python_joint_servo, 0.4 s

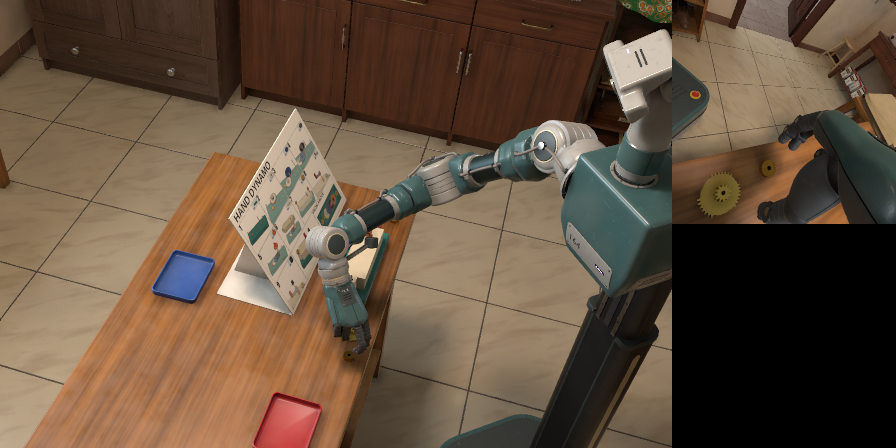R joints 20 42 -26 86 81 -83 -83, 454 -218 70, 1 -3 -100, -11 99 -3, 70, tips 15 4 125, 24 89 126, 6 89 125, -10 40 66, -22 39 59. Torso joints 804. Base. Camera 984 747 1481, -31 -64 -70, -92 39 6
arm.servo_j([0.352, 0.738, -0.457, 1.505, 1.407, -1.453, -1.443])
arm.gripper.move(0.070)
arm.move_thumb(0.015, 0.004, 0.125)
arm.move_index(0.024, 0.089, 0.126)
arm.move_middle(0.006, 0.089, 0.125)
arm.move_ring(-0.010, 0.040, 0.066)
arm.move_little(-0.022, 0.039, 0.059)
torso.move(0.804)
base.move(0.000, 0.000, 0.000)

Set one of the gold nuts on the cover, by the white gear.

arm.servo_j([0.433, 0.682, -0.518, 1.409, 1.413, -1.528, -1.578])
arm.move_thumb(0.015, 0.003, 0.125)
arm.move_index(0.024, 0.090, 0.126)
arm.move_middle(0.006, 0.090, 0.125)
arm.move_little(-0.021, 0.039, 0.059)
